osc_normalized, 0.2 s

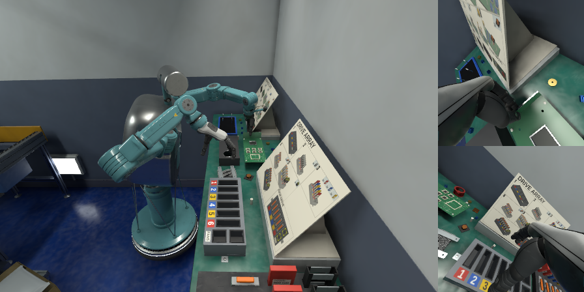R 339 -419 241, 0 0 -100, 94 -35 0, 96, tips 15 -12 123, 21 106 124, 4 106 125. L 606 12 79, -7 -37 -93, -19 -91 38, 0, tips 15 -35 124, 21 -48 124, 5 -50 123. Base. Camera 237 -1116 701, 13 85 -52, 99 -17 -3

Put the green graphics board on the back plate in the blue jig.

[0.000, 0.000, 0.000, 0.000, 0.000, 0.000, -1.00, 0.000, 0.000, 0.000, 0.000, 0.000, 0.000, 0.000, 0.000, 0.000, -0.001, 0.004, 0.021, 0.000, 0.000, 0.000, 1.00, 0.000, 0.000, 0.000, 0.000, 0.000, 0.000, 0.000, 0.000, 0.000, 0.000, 0.000, 0.000]
